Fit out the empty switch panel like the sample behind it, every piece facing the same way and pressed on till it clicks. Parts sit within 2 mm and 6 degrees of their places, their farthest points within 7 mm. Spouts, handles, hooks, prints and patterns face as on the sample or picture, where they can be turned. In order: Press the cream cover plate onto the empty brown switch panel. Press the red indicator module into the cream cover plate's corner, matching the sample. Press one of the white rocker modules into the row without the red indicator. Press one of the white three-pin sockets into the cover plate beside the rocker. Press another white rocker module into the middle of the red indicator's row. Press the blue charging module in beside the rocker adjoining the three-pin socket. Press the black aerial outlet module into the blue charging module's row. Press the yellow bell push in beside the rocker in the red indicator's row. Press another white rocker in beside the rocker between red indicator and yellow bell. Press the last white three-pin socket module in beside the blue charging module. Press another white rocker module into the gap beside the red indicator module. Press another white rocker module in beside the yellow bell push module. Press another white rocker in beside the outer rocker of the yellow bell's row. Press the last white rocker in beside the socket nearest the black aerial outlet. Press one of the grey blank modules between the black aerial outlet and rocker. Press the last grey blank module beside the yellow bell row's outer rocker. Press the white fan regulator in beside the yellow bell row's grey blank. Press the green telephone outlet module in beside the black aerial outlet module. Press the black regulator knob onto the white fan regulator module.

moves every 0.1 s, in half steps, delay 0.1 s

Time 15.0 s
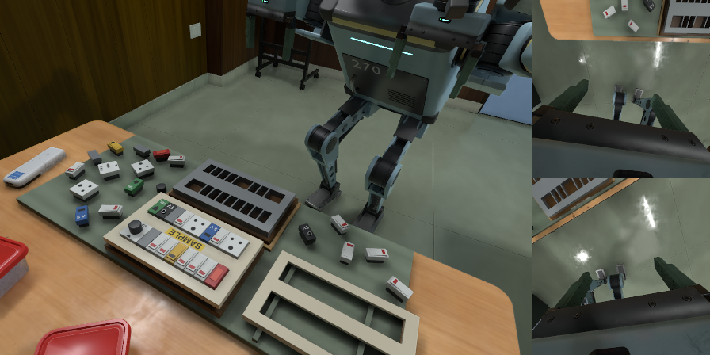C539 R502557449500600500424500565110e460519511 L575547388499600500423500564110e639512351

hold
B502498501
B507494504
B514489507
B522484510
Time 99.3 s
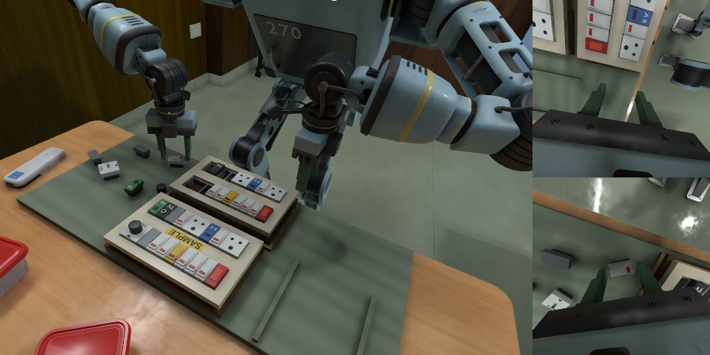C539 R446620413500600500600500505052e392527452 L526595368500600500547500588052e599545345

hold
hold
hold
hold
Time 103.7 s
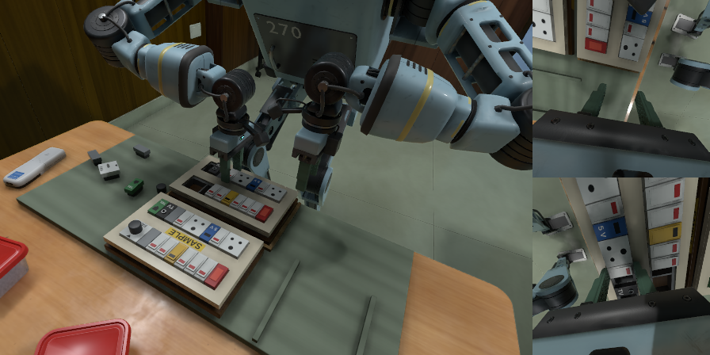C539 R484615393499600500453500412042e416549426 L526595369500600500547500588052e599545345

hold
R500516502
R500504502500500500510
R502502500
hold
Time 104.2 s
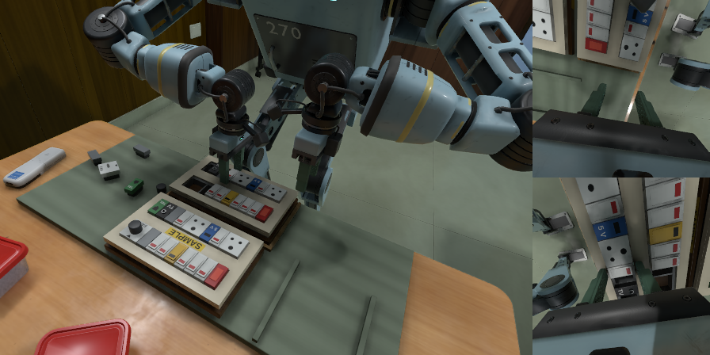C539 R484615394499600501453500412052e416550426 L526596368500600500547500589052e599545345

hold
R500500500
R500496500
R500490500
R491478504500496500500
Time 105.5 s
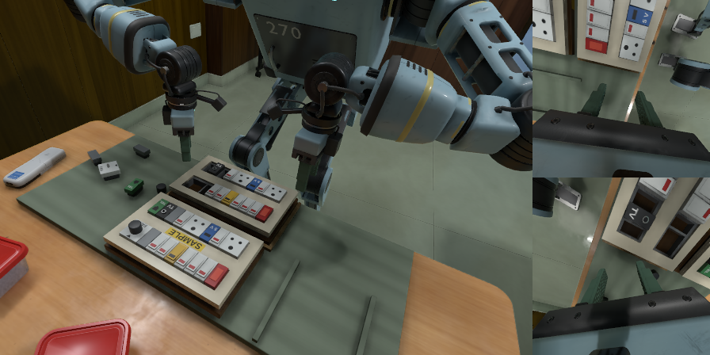C539 R452610408500600500525500403052e394532448 L526595368500600500547500588052e599545345

R397520545502418500500e470466592
R398526543500424502500e479472588
R400528542500436502500
R417524537500452500500
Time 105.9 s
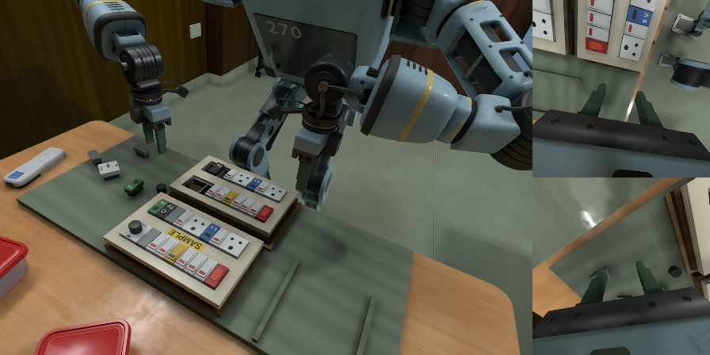C539 R430614418500600500574500433052e388524468 L526595368500600500547500588052e599544345

R447516522500470500500
R474506509500486502500
R491502502 L500500500
hold
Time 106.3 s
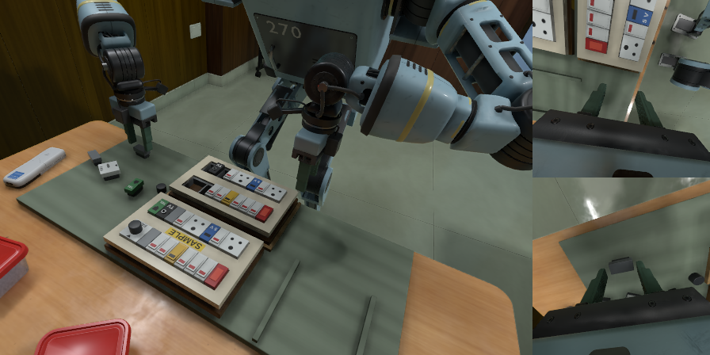C539 R420617422500600500586500448052e387522478 L526595368500600500547500589052e599544345

hold
hold
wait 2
R502510500
R502518498
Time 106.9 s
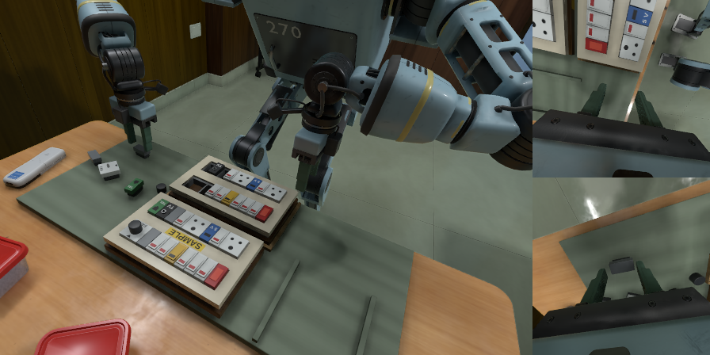C539 R420617422500600500585500448052e387522478 L526595369500600500547500588052e599544345

R502514498
R500506500502500498479
hold
R500500500500500500500
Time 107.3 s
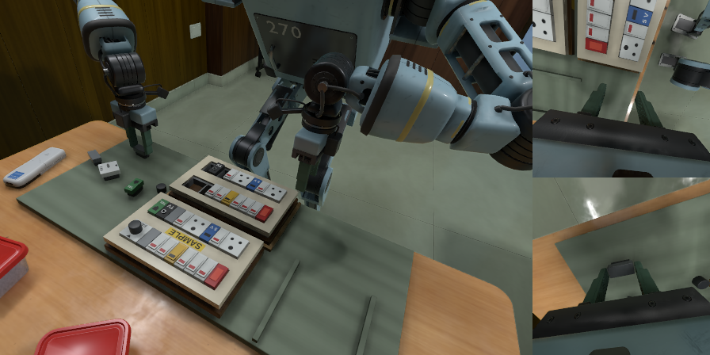C539 R421620422500600501585500448046e387524477 L526595368500600500547500588052e599544345

hold
hold
hold
R500498500500502500500
R502494498
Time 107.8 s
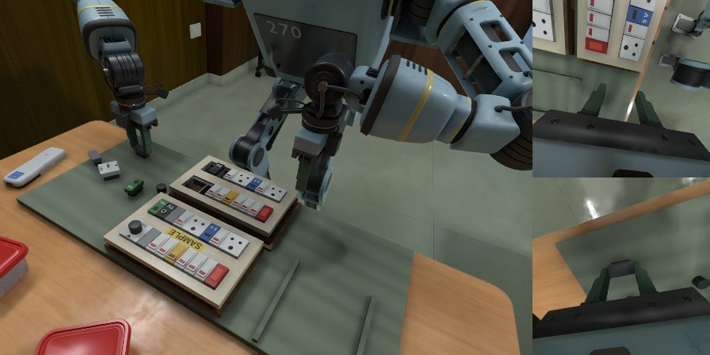C539 R421620422500600501585500448042e387524477 L526595369500600500547500588052e599544345

R509488496500506500500
R527472489500516500500
R545458480500530500500
R569448471500548500500e503496452
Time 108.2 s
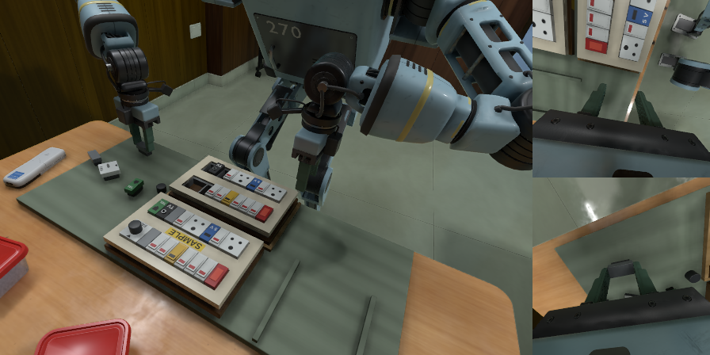C539 R425615420500600501580500440042e387523476 L526595369500600500547500588052e599544345

R589448462500562500500
R600460456500574500500e518536420
R606478458500582500500e532572421
R608490456500586500500e543578415
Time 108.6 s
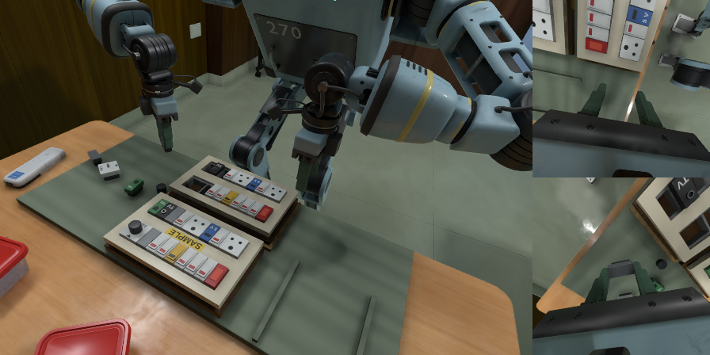C539 R441606413500600500550500413042e389526462 L526595368500600500547500589052e599545345

R609496454500586498500
R605500455500582498500
R600502458500576500500
R585504464500562500500
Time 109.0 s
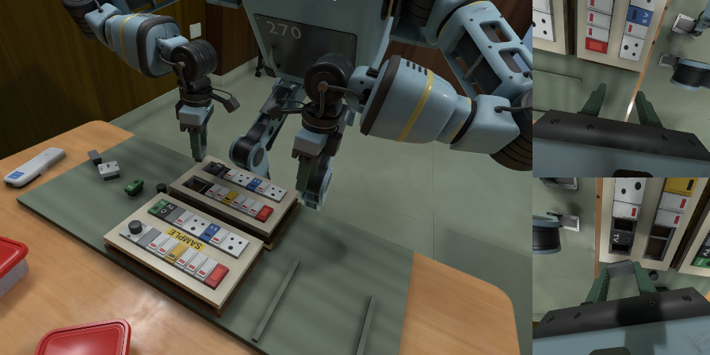C539 R467605402500600501482501402042e400541443 L526595368500600500547500588052e599545345

R565506472500544500500
R540504483498528500500
R520504492498516500500
R509502498
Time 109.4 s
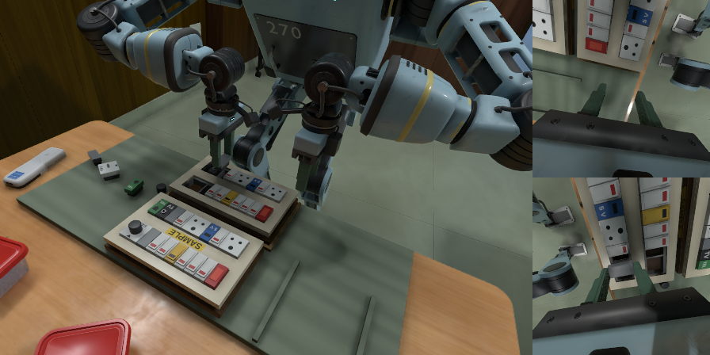C539 R479606396500600501455501411042e411548432 L526595368500600500547500588052e599545345

hold
R500500500
hold
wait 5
R500512500
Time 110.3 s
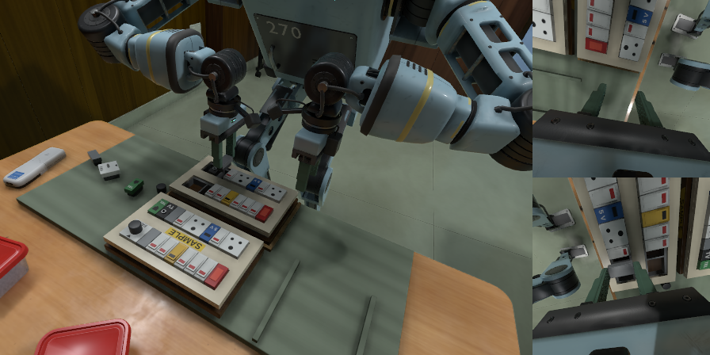C539 R480606396500600501453501412042e412549431 L526595369500600500547500589052e599545345

R500524500
R500526500
R500520500e500502500
R500516500
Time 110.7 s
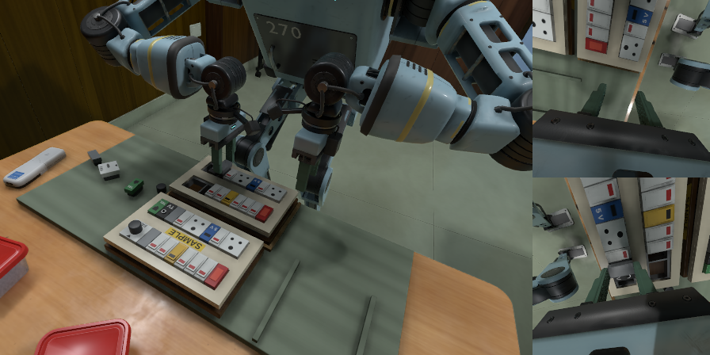C539 R480611396500600501453501412042e412551432 L526595368500600500547500589052e599545345

R500514500
R500518500
R500526500
R500534500
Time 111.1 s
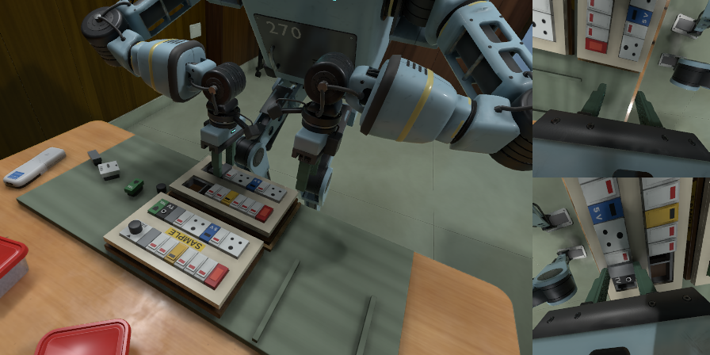C539 R480613396500600500453500412042e412551432 L526595369500600500547500588052e599545345

R500538500
R500538502
hold
hold
